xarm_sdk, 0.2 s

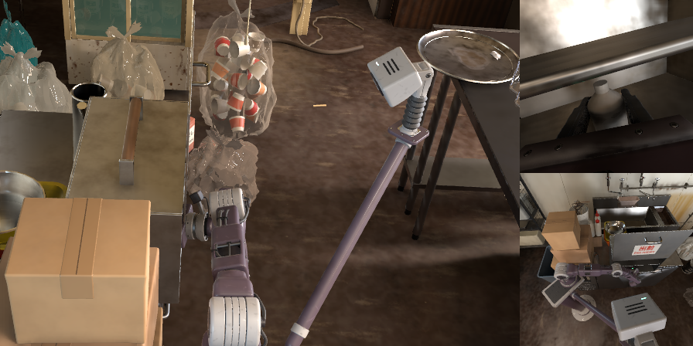R 641 -219 44, 82 55 -17, 56 -83 0, 54. Camera -410 645 1300, 48 -62 -62, -73 -67 10
arm.set_servo_cartesian([640.7, -219.1, 44.5, 178.9, -80.1, 35.1])
arm.set_gripper_position(417)

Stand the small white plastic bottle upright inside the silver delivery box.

arm.set_servo_cartesian([640.6, -219.1, 44.6, 179.2, -80.1, 34.8])
arm.set_gripper_position(726)
